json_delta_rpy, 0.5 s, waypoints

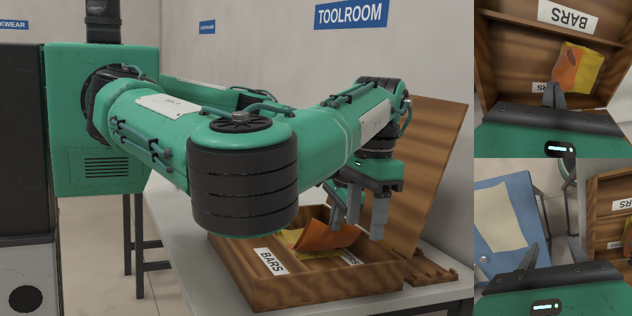R 453 -422 1094, 0 0 -100, -1 100 0, 60. L 578 -123 962, 0 24 -97, 0 97 24, 3. Base. Camera 26 -1032 1378, 30 92 -24, 95 -30 4

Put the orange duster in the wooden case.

{"left": {"position": {"x": 0.5, "y": -43.1, "z": -37.1}, "rotation": {"roll": -0.1, "pitch": -0.1, "yaw": 0.0}}, "base": {"forward": 0.2, "left": -0.1, "turn_left": 0.0}}
